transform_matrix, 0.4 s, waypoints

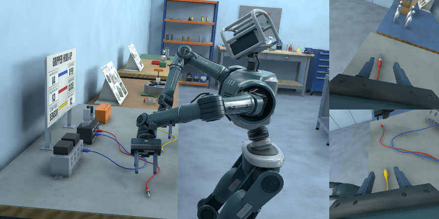R 408 72 68, 1 81 -58, 100 0 1, 54. L 452 474 70, -10 79 -60, 99 12 0, 53. Base. Camera 387 1661 608, 1 -97 -25, -100 -3 7
right matrix: -0.003 1.000 0.006 0.408 0.583 -0.003 0.813 0.072 0.813 0.006 -0.583 0.068; gripper: 0.054
left matrix: -0.067 0.993 -0.096 0.452 0.596 0.117 0.794 0.474 0.800 -0.004 -0.600 0.070; gripper: 0.053
base: 0.000 0.000 0.000

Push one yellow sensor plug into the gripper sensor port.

right matrix: 0.002 1.000 0.011 0.409 0.583 -0.010 0.813 0.072 0.813 0.005 -0.583 0.069
left matrix: -0.097 0.986 -0.134 0.446 0.591 0.165 0.789 0.479 0.801 -0.002 -0.599 0.066
